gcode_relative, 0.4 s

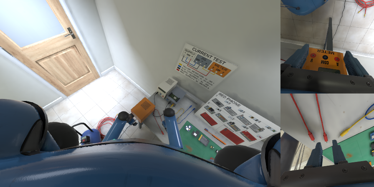R 286 -214 69, -28 -22 -94, 49 -87 5, 28. L 329 109 65, 20 -16 -97, 62 78 0, 94. Base. Camera 98 8 906, 52 6 -85, 12 -99 0

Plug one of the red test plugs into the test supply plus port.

T1 G91 G1 X-4.2 Y-1.1 Z-4.4 A0.0 B0.0 C-0.8 S28.5
